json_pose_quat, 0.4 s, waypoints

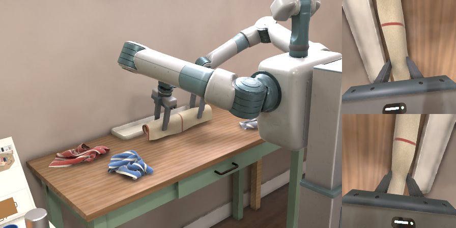R 686 -102 926, 26 0 -97, 97 -1 26, 50. L 688 118 926, 26 0 -97, -97 1 -26, 50. Base. Camera -717 1181 1622, 73 -59 -34, -64 -77 -4
{"right": {"position": [0.686, -0.102, 0.926], "rotation": [0.091, 0.703, 0.699, 0.092], "gripper": 0.050}, "left": {"position": [0.688, 0.118, 0.926], "rotation": [0.092, -0.697, 0.704, -0.095], "gripper": 0.050}, "base": [0.000, 0.000, 0.000]}

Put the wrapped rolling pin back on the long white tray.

{"right": {"position": [0.748, -0.097, 0.957], "rotation": [0.092, 0.703, 0.699, 0.092], "gripper": 0.046}, "left": {"position": [0.750, 0.123, 0.957], "rotation": [0.093, -0.698, 0.704, -0.094], "gripper": 0.047}}
